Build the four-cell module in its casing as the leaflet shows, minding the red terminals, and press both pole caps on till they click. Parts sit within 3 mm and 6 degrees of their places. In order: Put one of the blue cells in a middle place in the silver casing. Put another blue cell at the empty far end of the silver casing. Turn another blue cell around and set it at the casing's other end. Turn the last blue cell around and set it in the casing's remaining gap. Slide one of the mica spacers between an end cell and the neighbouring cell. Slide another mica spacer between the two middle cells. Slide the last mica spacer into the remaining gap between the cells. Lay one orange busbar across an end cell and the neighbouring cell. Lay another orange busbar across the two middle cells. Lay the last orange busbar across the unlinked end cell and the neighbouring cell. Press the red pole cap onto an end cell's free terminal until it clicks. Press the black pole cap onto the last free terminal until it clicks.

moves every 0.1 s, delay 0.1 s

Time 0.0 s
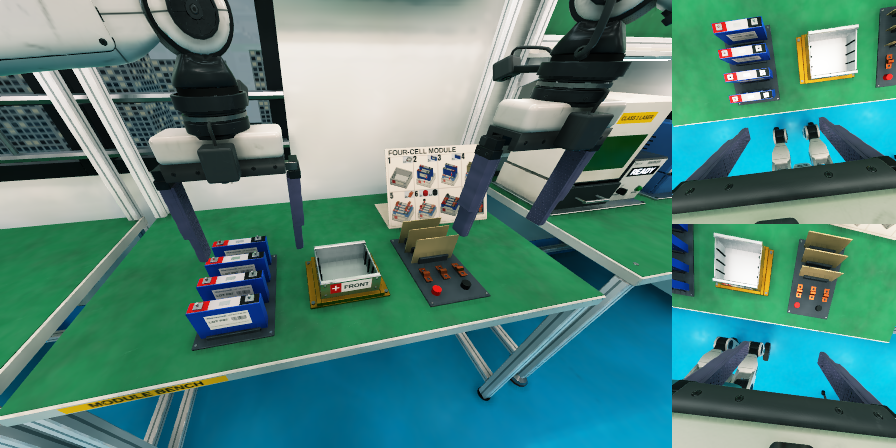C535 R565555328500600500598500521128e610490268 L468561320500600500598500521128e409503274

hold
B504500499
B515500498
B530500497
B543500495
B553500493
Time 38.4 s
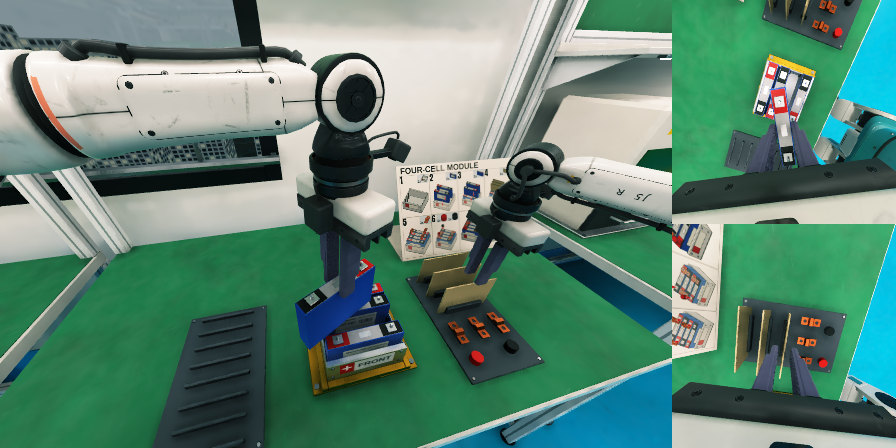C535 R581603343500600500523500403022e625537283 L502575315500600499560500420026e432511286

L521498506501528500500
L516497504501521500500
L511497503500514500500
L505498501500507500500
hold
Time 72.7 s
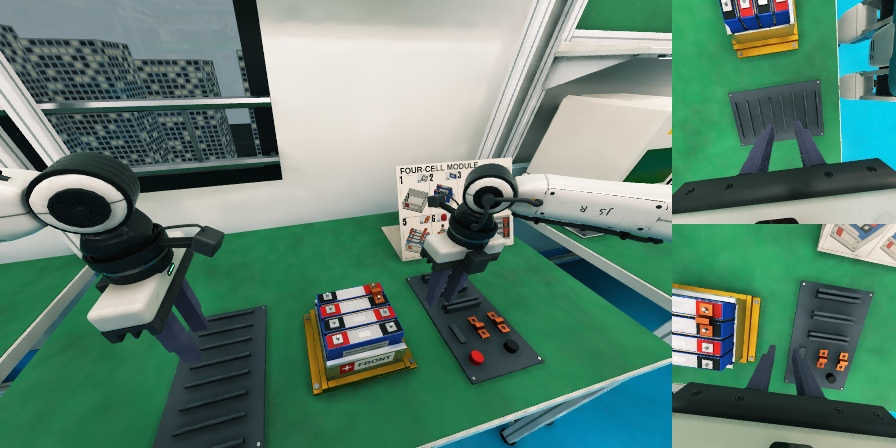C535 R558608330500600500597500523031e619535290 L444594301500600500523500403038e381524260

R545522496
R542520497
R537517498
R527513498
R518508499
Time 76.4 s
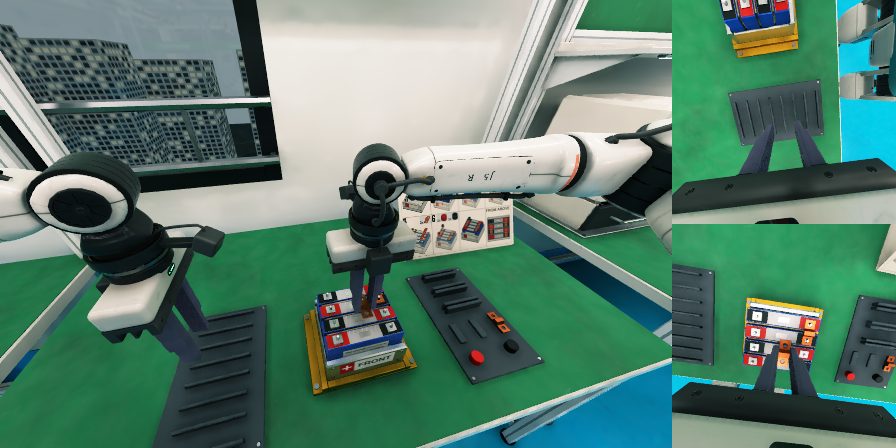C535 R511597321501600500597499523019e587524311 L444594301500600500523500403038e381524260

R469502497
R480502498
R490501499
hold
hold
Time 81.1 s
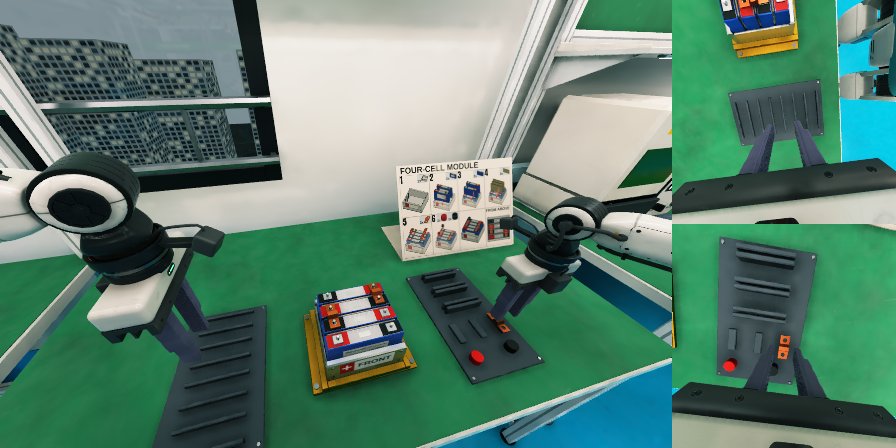C535 R598621331500600500597500523034e633543266 L444594301500600500523500403038e381524260

R500519500
R500516500500500500466
R500509500
hold
hold
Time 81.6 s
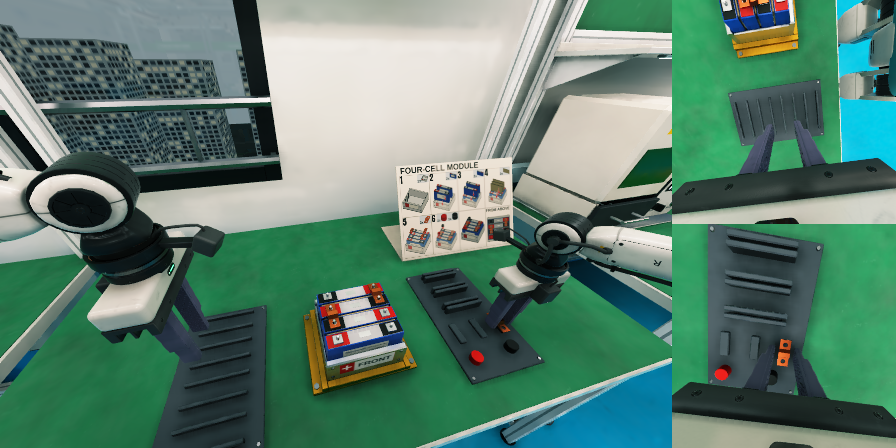C535 R598629331500600500597500523034e633543268 L444594301500600500523500403038e381524260

hold
hold
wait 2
R499490500
R495479499
R483474497
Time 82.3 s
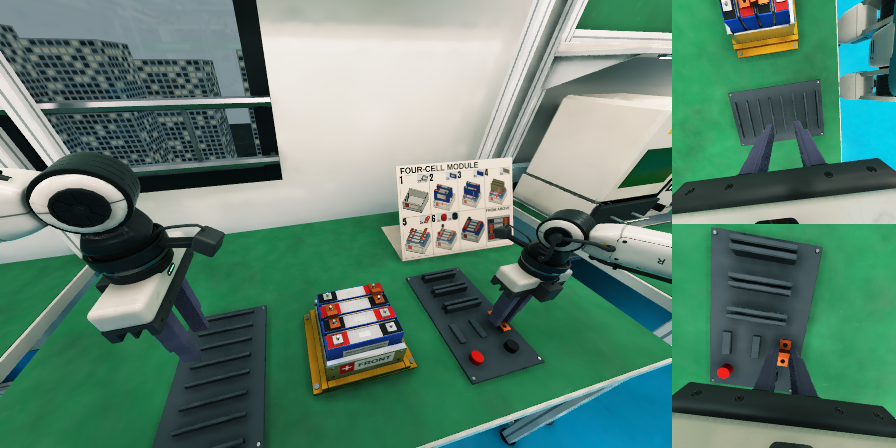C535 R597626331500600500597500523019e633543267 L444594301500600500523500403038e381524260

R471474495
R461477493
R455481491e491490520 Le500500500
R453482491
R453482491
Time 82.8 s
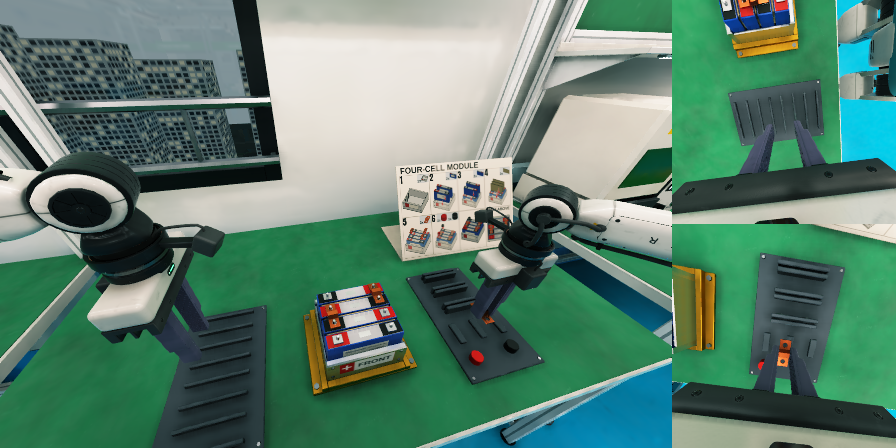C535 R578613328501600500597499523019e631540273 L444594301500600500523500403038e381524260

R453484490
R453483491
R453482492
R453483491e474485530
R453484491e473483528
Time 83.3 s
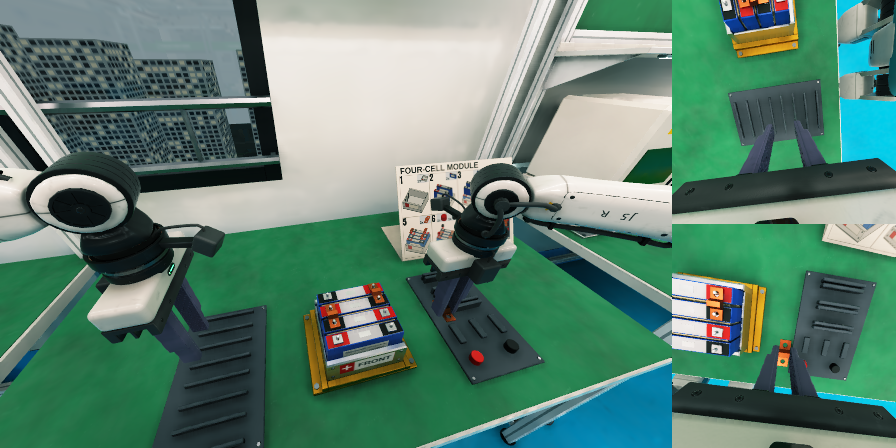C535 R552603323501600500597499523019e621534288 L444594301500600500523500403038e381524260

R454486491e468485528
R457491492e469489525
R461496493e472492521
R471499494e477495515
R480499496e484497510
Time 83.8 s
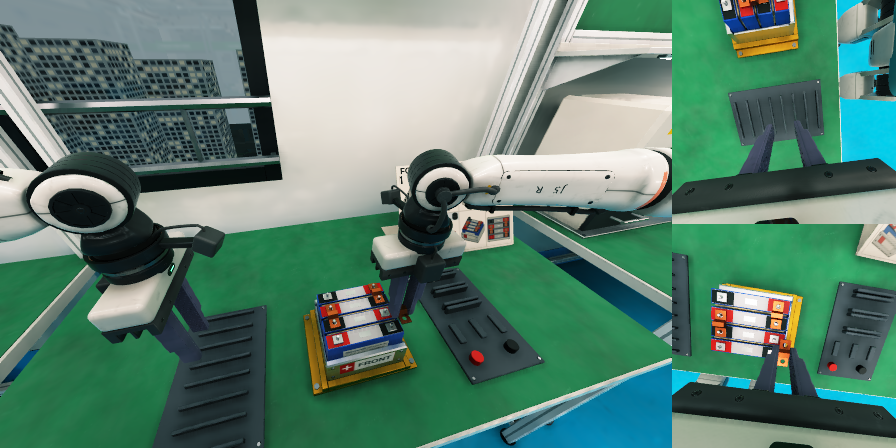C535 R529598318501600500597499523019e604527303 L444594301500600500523500403038e381524260

R490500498e494498504
R497500500500500501500
hold
hold
R500504501500501500500
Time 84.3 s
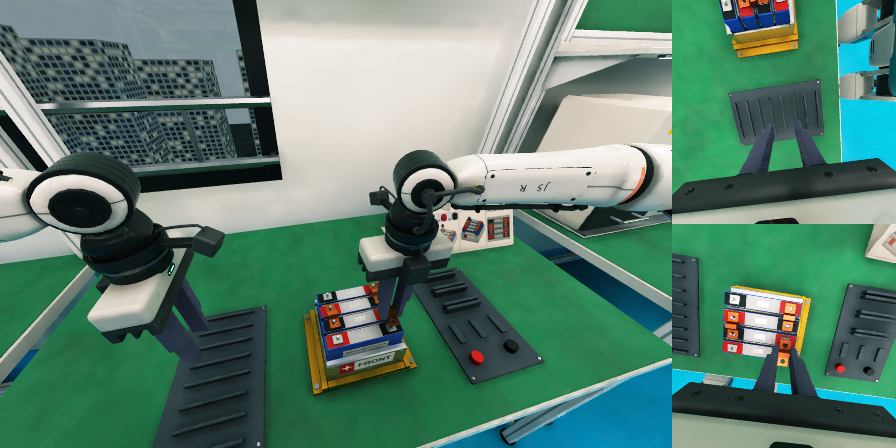C535 R525598318500600500597500523019e599526306 L444594301500600500523500403038e381524260

R500508501
R500509501500501499500
R500508500
R500507500
R500507500500500500512
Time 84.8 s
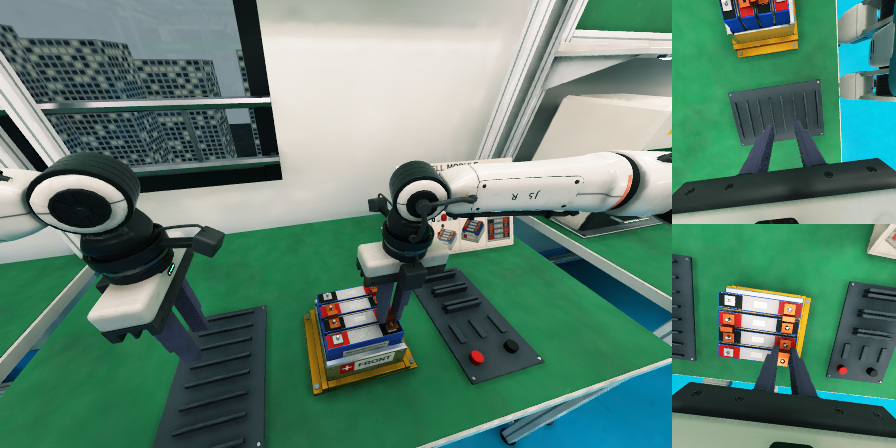C535 R525602318501600500598499522019e599527306 L444594301500600500523500403038e381524260

hold
hold
hold
hold
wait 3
R501490500
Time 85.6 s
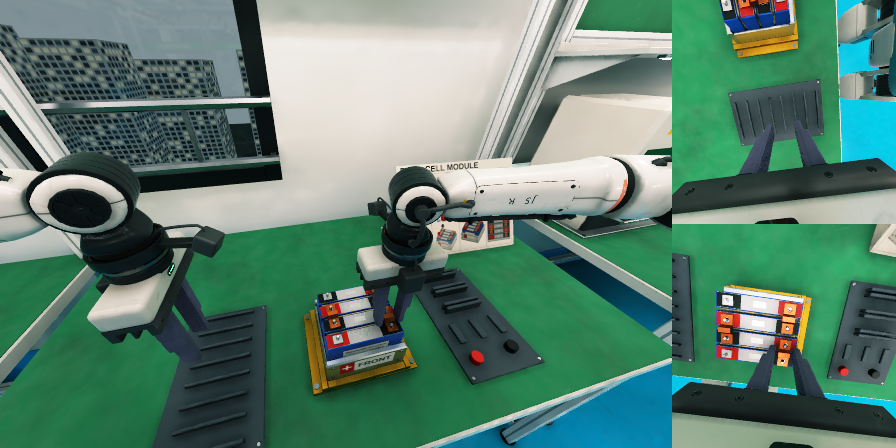C535 R525604318501600500598499522031e599528307 L444594301500600500523500403038e381524260

R505481499
R520483497
R536492495
R545505494
R546517493500499500500
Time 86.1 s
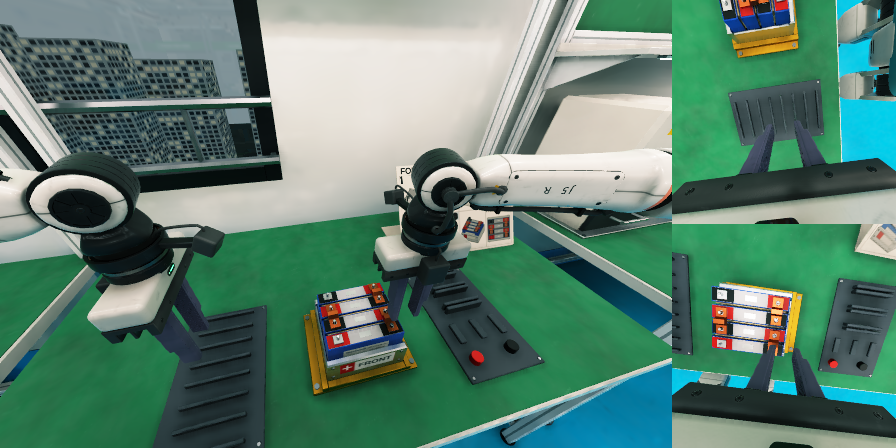C535 R534597317500600500598500522031e607528301 L444594301500600500523500403038e381524260

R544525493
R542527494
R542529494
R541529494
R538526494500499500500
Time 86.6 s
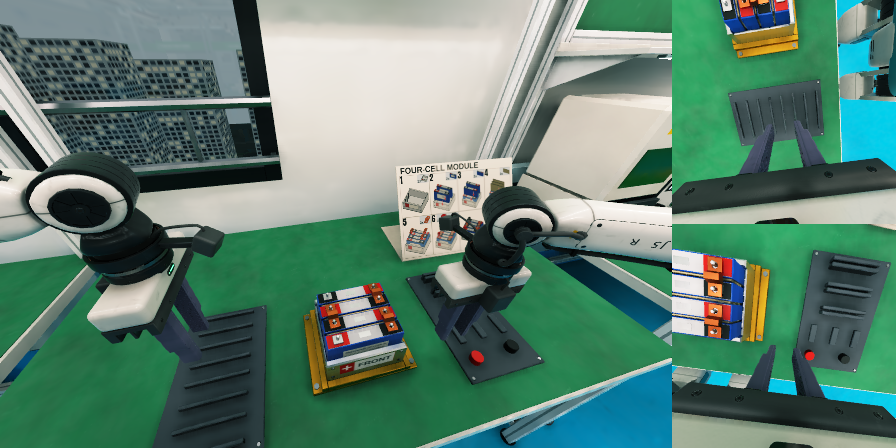C535 R558610313500600500597500522031e626538282 L444594301500600500523500403038e381524260

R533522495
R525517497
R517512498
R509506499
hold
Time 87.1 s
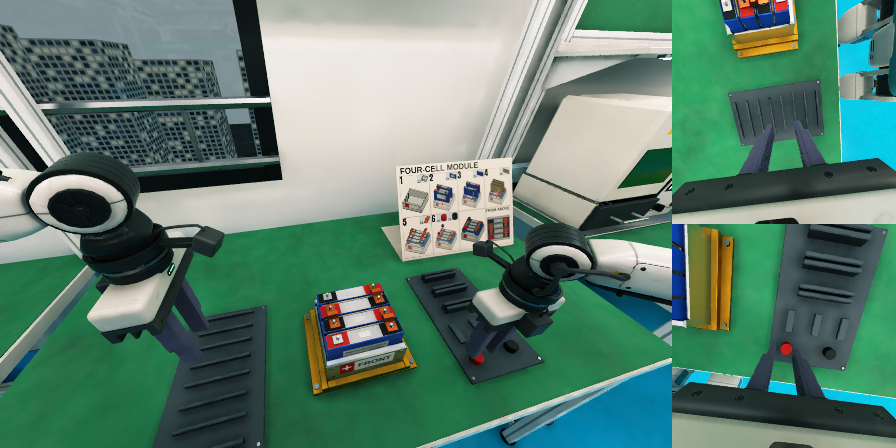C535 R574621311500600500597501523031e633543266 L444594301500600500523500403038e381524260

hold
hold
R509497500
R518496499
R517505498500501499500
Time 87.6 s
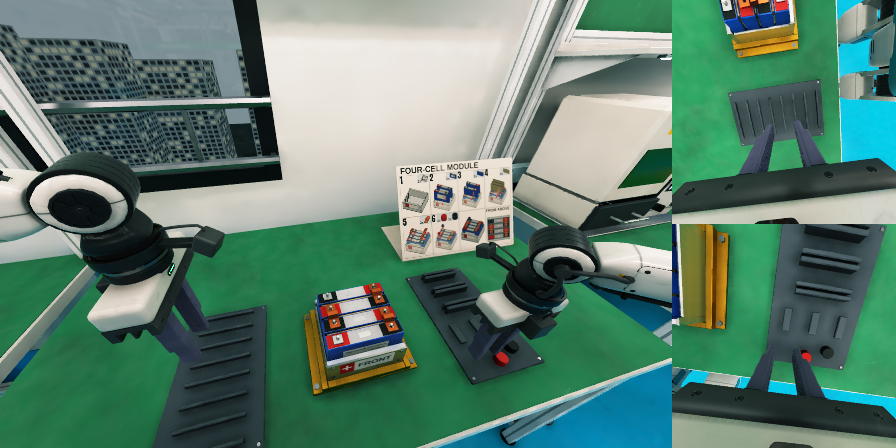C535 R576621311500600500597500523031e634543264 L444594301500600500523500403038e381524260

R511515498
R505518499
R502516499500500500469
R500510500
hold
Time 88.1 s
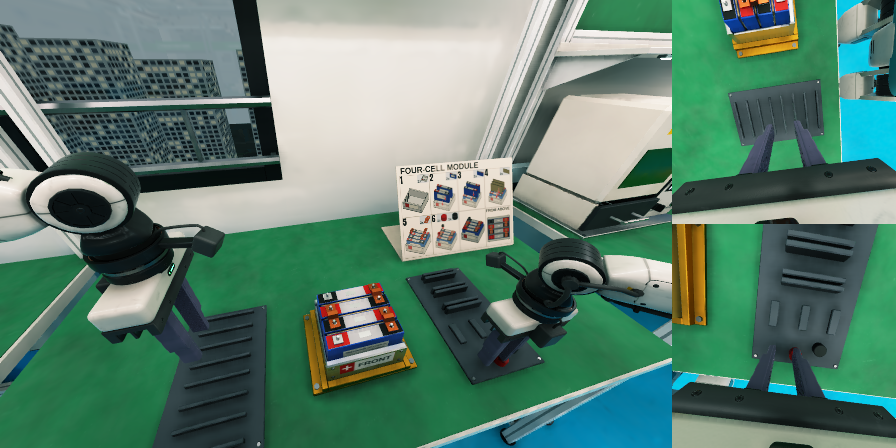C535 R581627310501600500597499523031e635544261 L444594301500600500523500403038e381524260

hold
R499506500
hold
hold
hold
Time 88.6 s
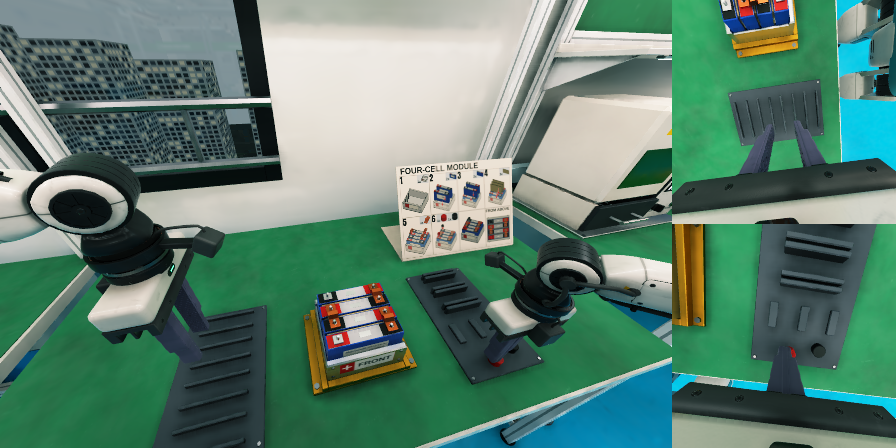C535 R582627311502600500597498523000e635544261 L444594302500600500523500403038e381524261

hold
R499506499499500501533
hold
hold
R499506499500500501500
hold
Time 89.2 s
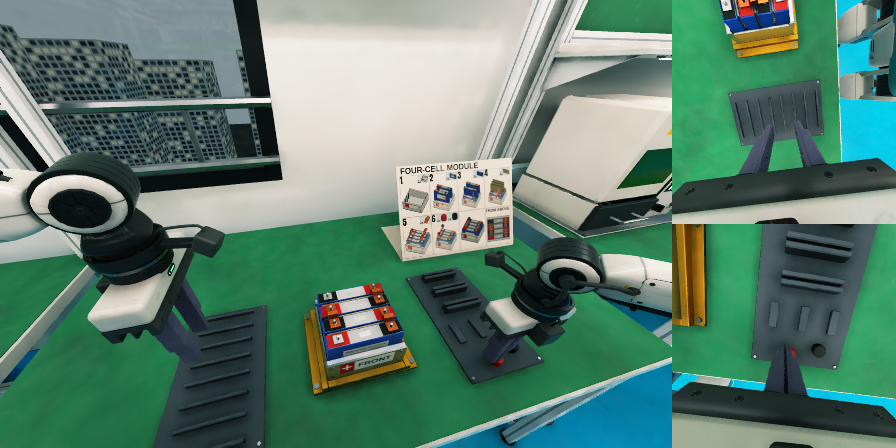C535 R581627311501600500597499523014e635544262 L444594302500600500523500403038e381524261

hold
R500501499
R501490499
R500481499
R499478499
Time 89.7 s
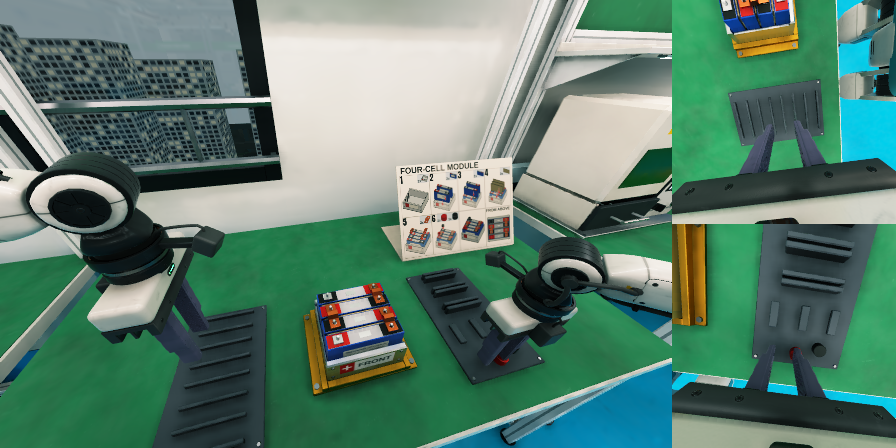C535 R581625310501600500597499523033e635544260 L444594301500600500523500403038e381524260

R499484500
hold
R500499500
hold
hold
R509504502
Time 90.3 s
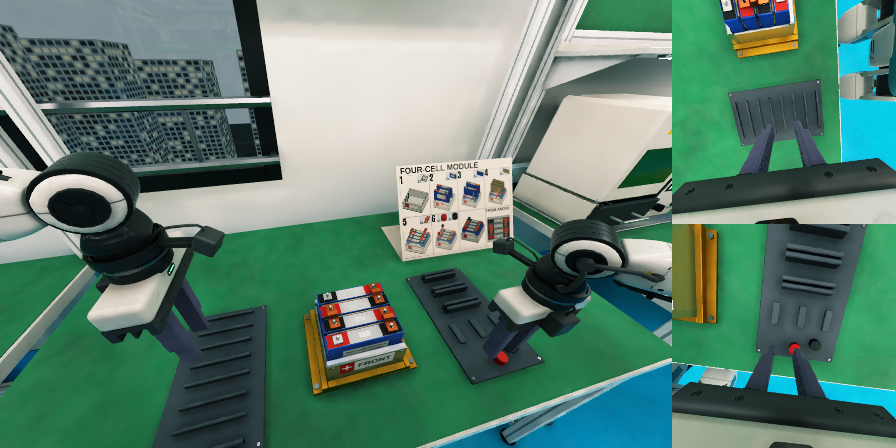C535 R581618310501600500597500523033e635544259 L444594301500600500523500403038e381524260

R517510503
R515517501
R509522500
R504521500
R501517500500500500467
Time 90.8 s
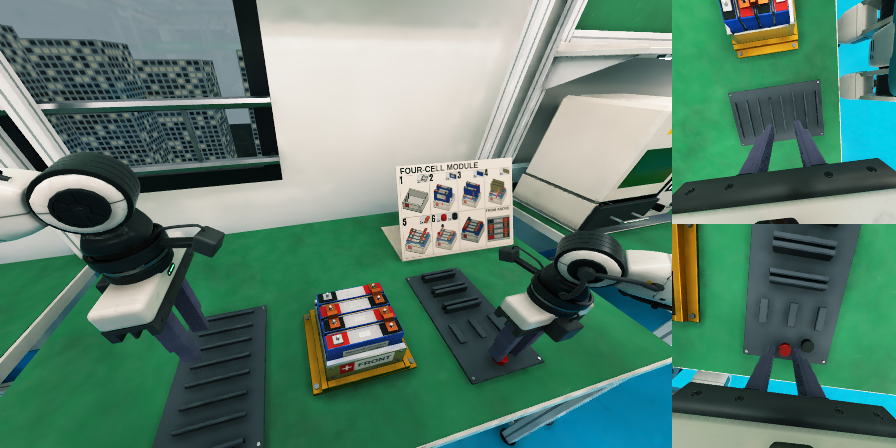C535 R587625311500600500597500523033e636544256 L444594301500600500523500403038e381524260

R500510500
hold
hold
hold
hold
R499489500
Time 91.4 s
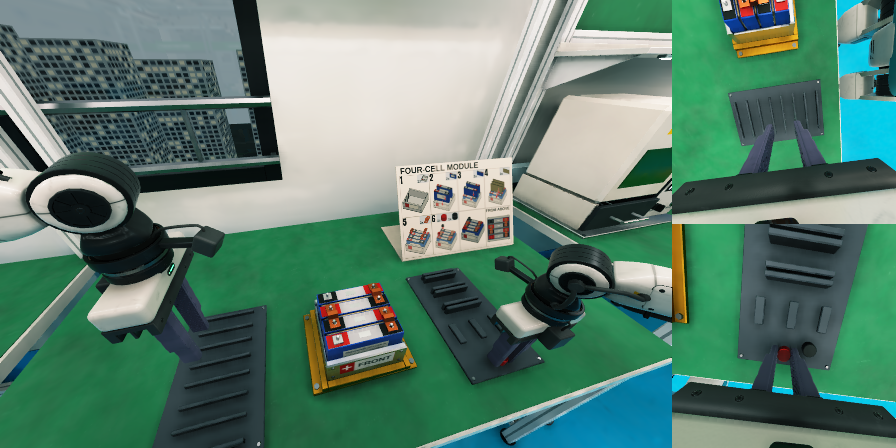C535 R587630311500600500597500523022e636544257 L444594301500600500523500403038e381524260

R497477500
R487470500
R475468499
R463471499
R456476498
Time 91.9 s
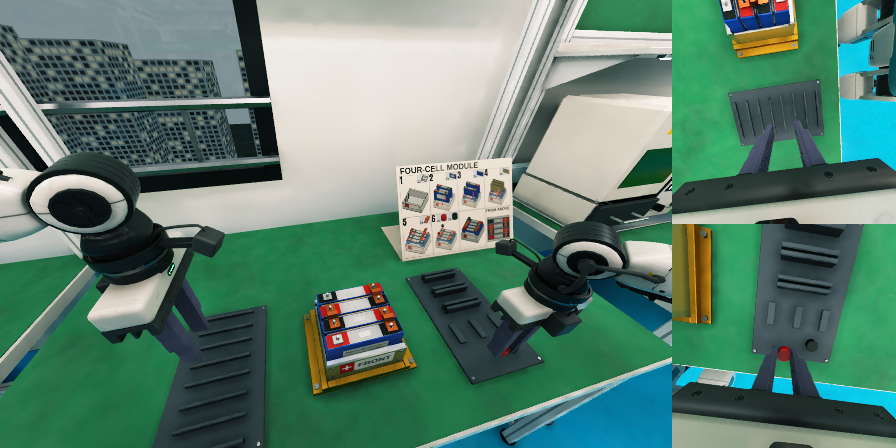C535 R581618311500600500597500522022e635543259 L444594301500600500523500403038e381524260

R452478498
R451478498
R451478498e476486544
R451478498500499501500e471483543
R452478498e466482541
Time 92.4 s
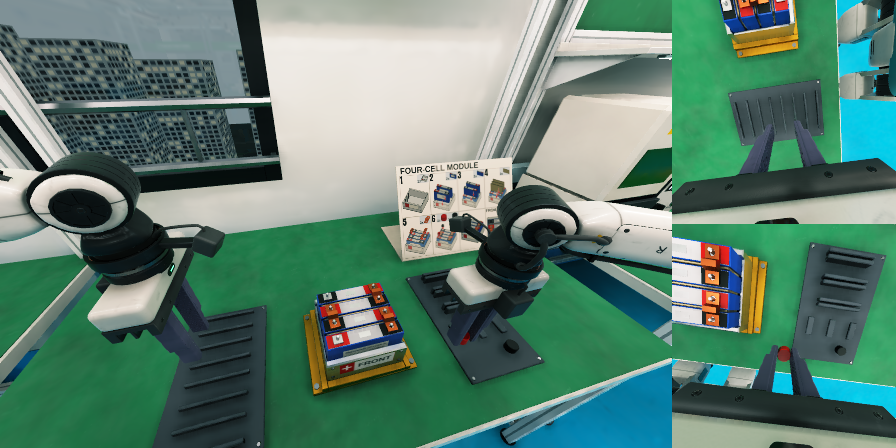C535 R556605310501600500597499523022e625539283 L444594301500600500523500403038e381524260

R451480498
R450487498
R448494497
R447499498e452490530
R447501498
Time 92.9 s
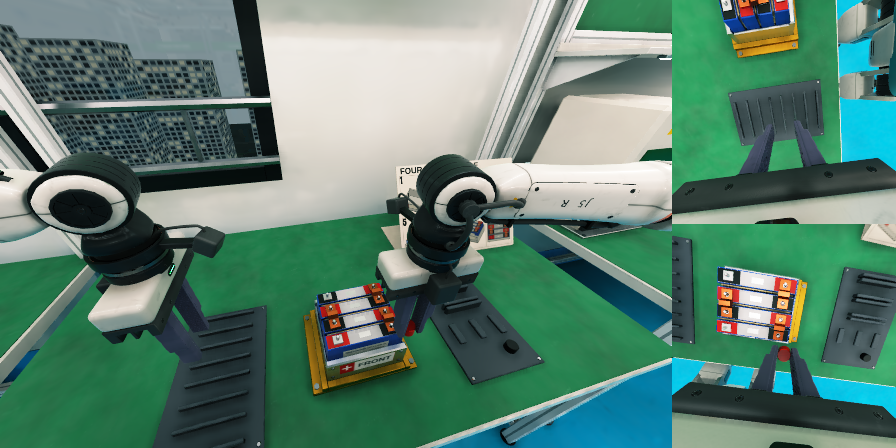C535 R528597309501600500597499523022e603531305 L444594301500600500523500403038e381524260

R451501498
R457502499
R467502499
R478501499
R489500500
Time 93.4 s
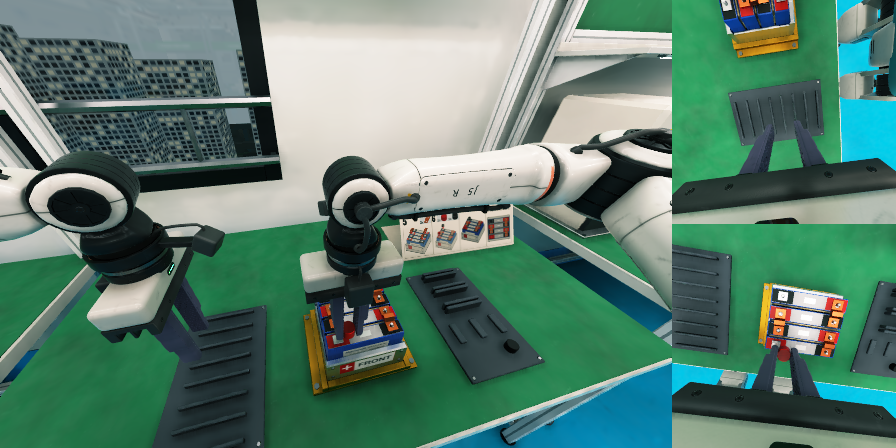C535 R504597308501600500597499523022e578528315 L444593301500600500523500403038e381524260

R497500500
hold
hold
hold
hold
R500504500
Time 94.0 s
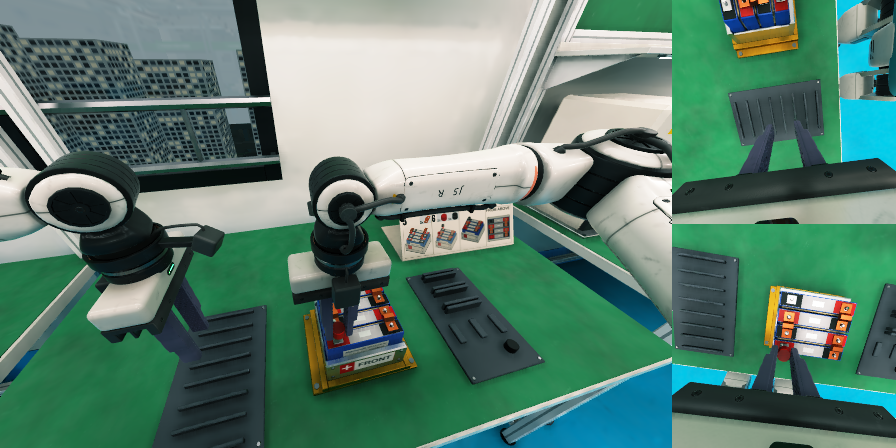C535 R501597308500600500597500523022e576528315 L444593301500600500523500403038e381524260

R500508501499500500500
R500509500
R500508500
R500508500
R500509500
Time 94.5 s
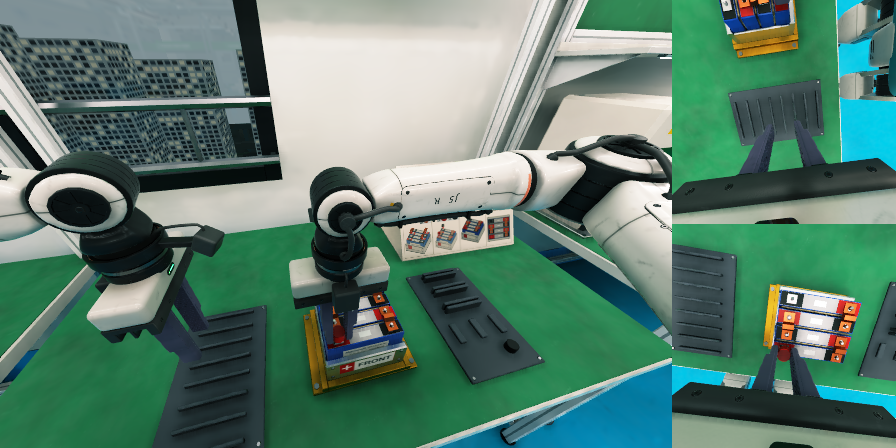C535 R501600308500600499597500523022e576530316 L444593301500600500523500403038e381524260

R500509500
R500509500
R500513500
R500516500
R500516500
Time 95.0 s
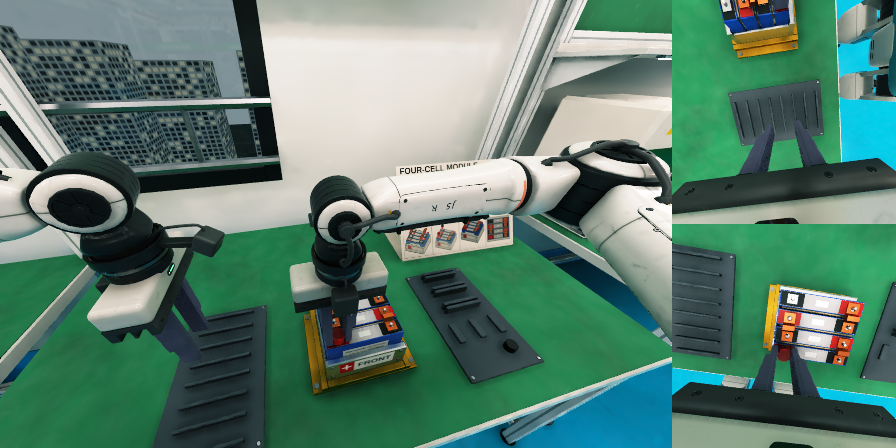C535 R501603309500600500597500523022e575531317 L444593302500600500523500403038e381524261

hold
hold
R501511499
R501507499
R500503499e499498500
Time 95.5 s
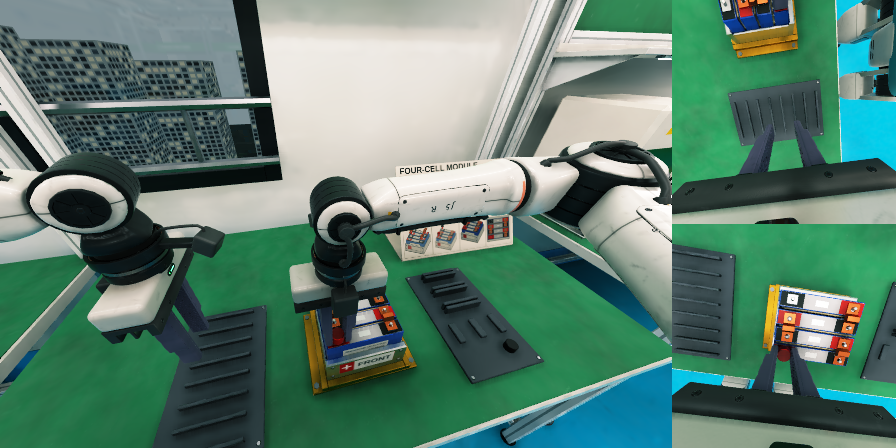C535 R501603309500600500597500523022e575531317 L444594302500600500523500403038e381524261

R500499499
hold
hold
hold
R500499500500500500510
hold
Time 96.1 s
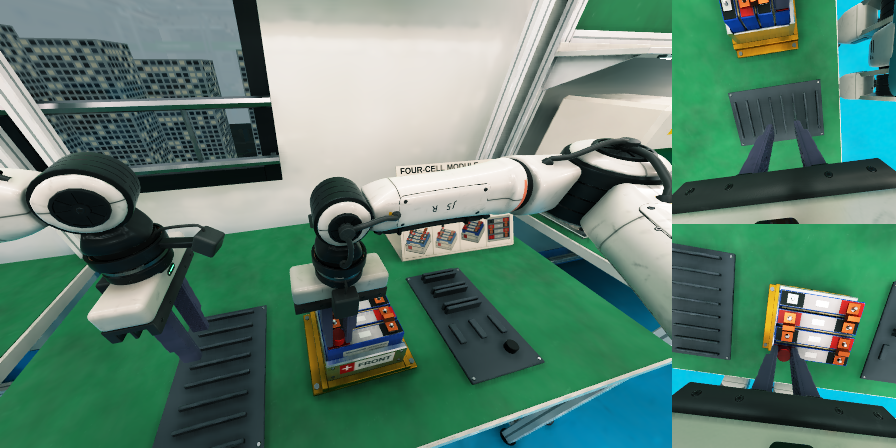C535 R501603308500600500597500523022e575531316 L444594301500600500523500403038e381524260

hold
hold
hold
hold
R501494500
R502484500
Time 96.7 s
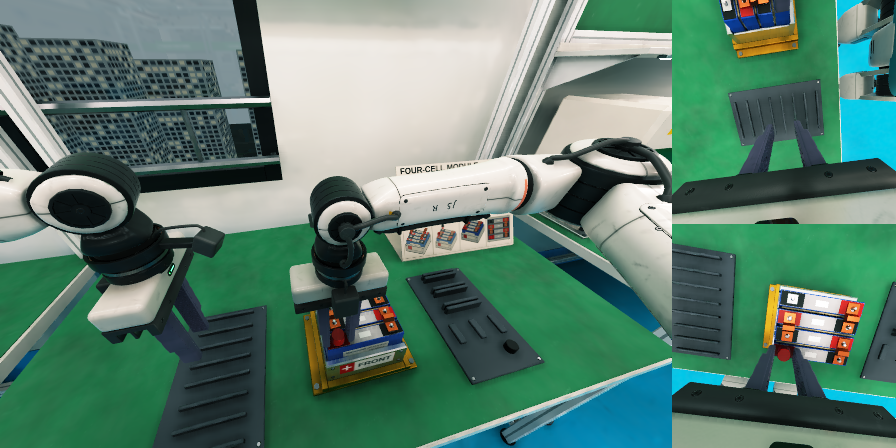C535 R501603308500600500597500523032e575530316 L444594301500600500523500403038e381524260

R511480501
R526484502
R540491504
R548500505
R551505505e549505477
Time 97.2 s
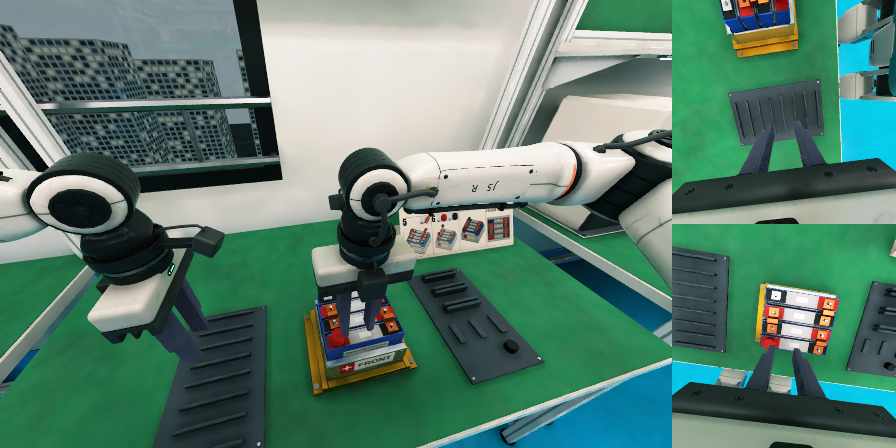C535 R511595309500600500597500523032e587528312 L444594301500600500523500403038e381524260

R551506505
R550506504
R550508504
R550511505
R549516505
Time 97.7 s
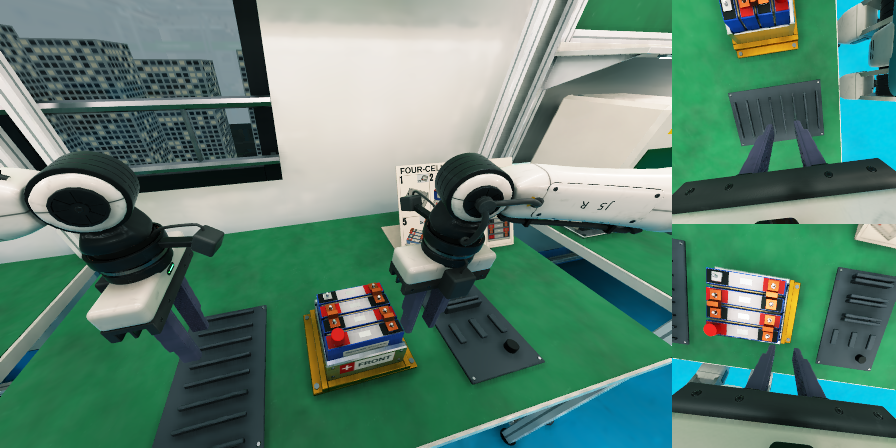C535 R539598311499600500597501523032e613533297 L444593301500600500523500403038e381524260

R547519504
R546520504
R547520505
R547521505
R547521505
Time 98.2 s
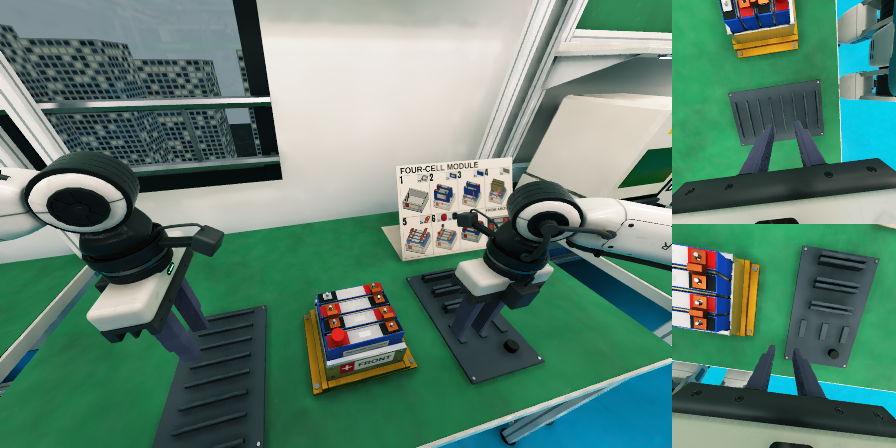C535 R565608314499600499597501523032e630541275 L444593301500600500523500403038e381524260

R547520505
R544519505
R540517504
R533514503
R523510502
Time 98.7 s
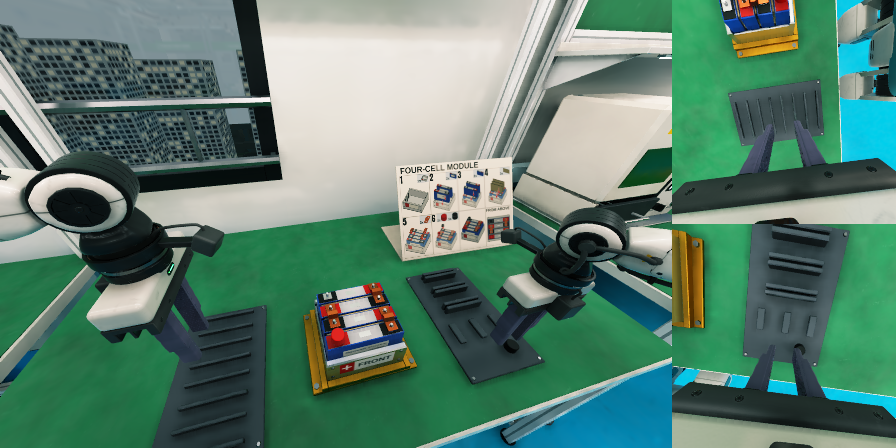C535 R590618316500600499597501523032e636543258 L444593301500600500523500403038e381524260

R514506502
hold
hold
hold
hold
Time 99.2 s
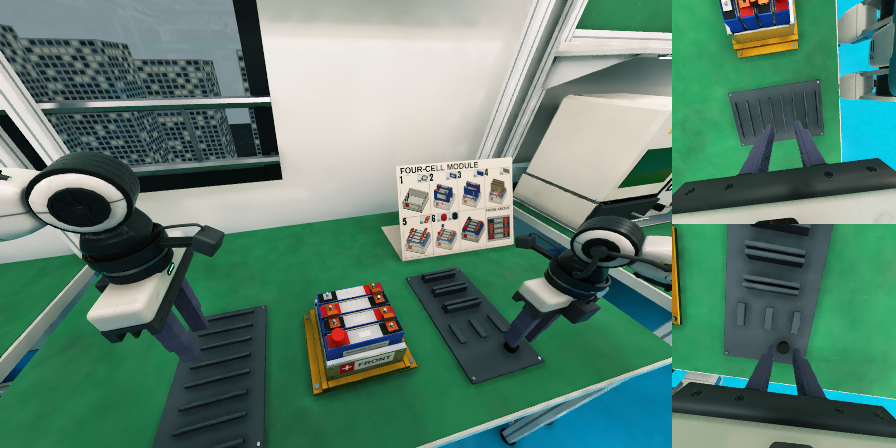C535 R597621317500600499597500523032e636543254 L444593301500600500523500403038e381524260

R499509500
R499518500
R500520499
R500517499501500500467
R500510500
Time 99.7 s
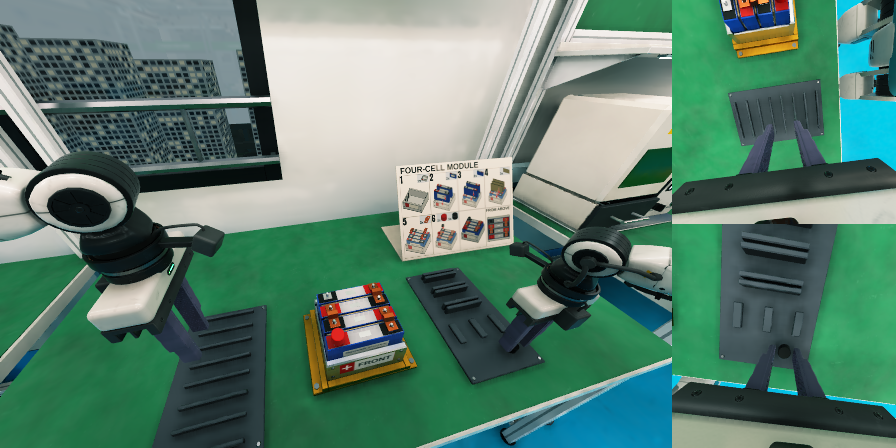C535 R597627317500600499597500523032e636543256 L444593301500600500523500403038e381524260

hold
hold
hold
hold
hold
